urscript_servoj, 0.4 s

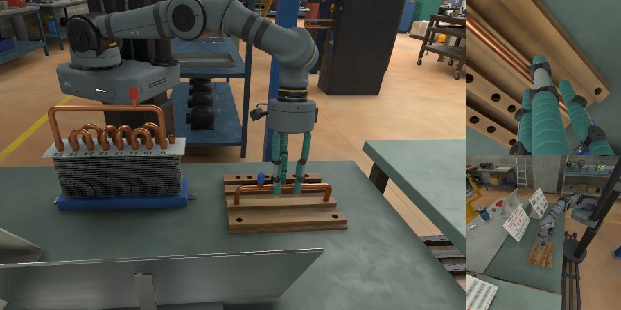R joints -51 -42 70 41 -33 76 -43, 187 662 75, 18 10 -98, 85 48 20, 38. Torso joints 754. Base. Camera 773 774 483, -80 -34 -49, -41 91 3
servoj([-0.8848, -0.7347, 1.2280, 0.7102, -0.5733, 1.3240, -0.7568])
rq_move(179)
set_torso([0.754])
set_base([0.000, 0.000, 0.0000])

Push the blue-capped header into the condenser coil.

servoj([-0.8927, -0.7196, 1.2385, 0.7022, -0.5637, 1.3217, -0.7664])
rq_move(230)
set_base([0.000, 0.000, 0.0002])
